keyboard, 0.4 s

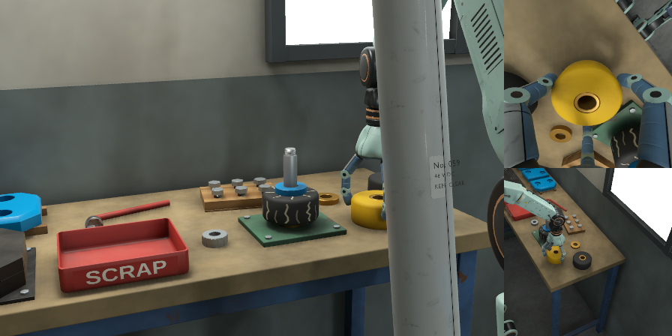R 232 338 1019, 0 100 -1, -86 -1 -51, 99, tips 0 -59 147, 49 28 147, -51 28 147. Base. Camera 377, -1 25 97, 100 2 0

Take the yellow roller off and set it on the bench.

> z20 thumb 0 -10 0 index 9 6 0 middle -8 6 0
